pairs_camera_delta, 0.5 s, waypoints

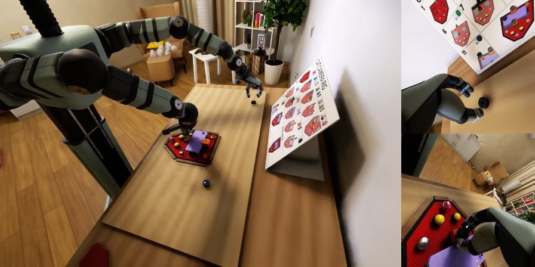R -58 10 786, 12 74 66, -25 -62 74, 23, tips 13 22 105, 20 57 106, 5 58 105, -8 34 55. L 274 -198 969, 11 74 67, -99 9 6, 34, tips 12 -16 105, 20 -63 105, 6 -62 106, -8 -34 55. Base. Camera 590, -11 -74 -66

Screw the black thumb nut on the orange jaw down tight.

R: position x=-2 y=+0 z=+0 rotation rx=+0.4 ry=+3.1 rz=+3.1 grip=-20 thumb thumb_x=+1 thumb_y=+16 thumb_z=-5 index index_x=-1 index_y=-10 index_z=-3 middle middle_x=+0 middle_y=-8 middle_z=-3 ring ring_x=+0 ring_y=+0 ring_z=-2 | L: position x=+0 y=+1 z=+0 rotation rx=+0.1 ry=+0.2 rz=+0.0 grip=-1 thumb thumb_x=+0 thumb_y=+0 thumb_z=+0 index index_x=+0 index_y=-1 index_z=+0 middle middle_x=+0 middle_y=+0 middle_z=+0 ring ring_x=+0 ring_y=+0 ring_z=+0 | base forward=+0 left=+0 turn_left=+0.0
